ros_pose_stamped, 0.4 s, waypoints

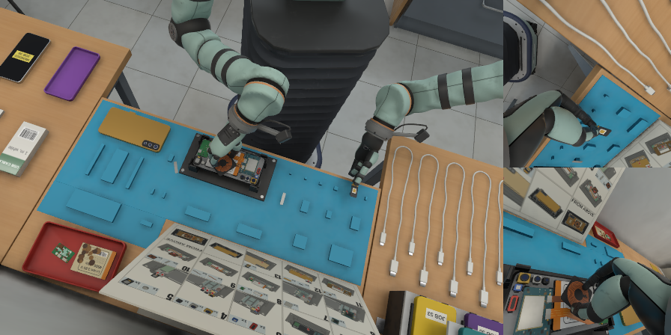R 366 -233 52, -1 1 -100, 49 -87 -2, 14, tips 13 21 104, 13 58 105, 5 36 62. L 431 65 40, 86 -51 -6, 9 4 99, 0, tips 14 -35 104, 15 -44 105, 5 -38 52. Base. Camera 647 -244 724, -36 10 -93, 7 99 8
right_pose: {position: {x: 0.3664, y: -0.2334, z: 0.0522}, orientation: {x: -0.968, y: -0.252, z: 0.004, w: 0.007}}
right_gripper: {position: 0.0136}
right_thumb: {thumb_x: 0.0126, thumb_y: 0.0211, thumb_z: 0.1044}
right_index: {index_x: 0.0129, index_y: 0.0585, index_z: 0.1051}
right_middle: {middle_x: 0.0055, middle_y: 0.0362, middle_z: 0.0623}
left_pose: {position: {x: 0.4309, y: 0.0654, z: 0.0402}, orientation: {x: 0.616, y: 0.386, z: 0.314, w: 0.611}}
left_gripper: {position: 0.0000}
left_thumb: {thumb_x: 0.0140, thumb_y: -0.0348, thumb_z: 0.1036}
left_index: {index_x: 0.0148, index_y: -0.0441, index_z: 0.1050}
left_middle: {middle_x: 0.0055, middle_y: -0.0379, middle_z: 0.0523}
base: {forward: 0.0000, left: 0.0000, turn_left: 0.000}

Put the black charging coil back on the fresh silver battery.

right_pose: {position: {x: 0.3681, y: -0.2370, z: 0.0524}, orientation: {x: -0.963, y: -0.269, z: 0.002, w: 0.011}}
right_gripper: {position: 0.0034}
right_thumb: {thumb_x: 0.0132, thumb_y: 0.0270, thumb_z: 0.1038}
right_index: {index_x: 0.0134, index_y: 0.0530, index_z: 0.1041}
right_middle: {middle_x: 0.0054, middle_y: 0.0365, middle_z: 0.0623}
left_pose: {position: {x: 0.4309, y: 0.0654, z: 0.0401}, orientation: {x: 0.616, y: 0.386, z: 0.315, w: 0.610}}
left_thumb: {thumb_x: 0.0155, thumb_y: -0.0428, thumb_z: 0.1008}
left_index: {index_x: 0.0160, index_y: -0.0342, index_z: 0.1010}
left_middle: {middle_x: 0.0055, middle_y: -0.0379, middle_z: 0.0522}
